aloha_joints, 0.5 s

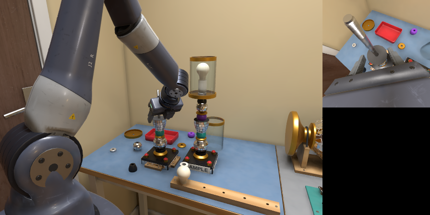R joints 17 31 103 63 46 66, 525 10 190, 45 54 -72, 77 -64 1, 68. Torso joints 461. Base. Camera -122 -348 458, 84 45 -29, 46 -89 -4
[0.293, 0.533, 1.803, 1.102, 0.804, 1.160, 0.62, 0.461, 0.000, 0.000, 0.000]

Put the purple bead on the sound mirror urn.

[0.295, 0.376, 1.656, 0.550, 1.200, 1.260, 0.51, 0.461, 0.000, 0.000, 0.000]
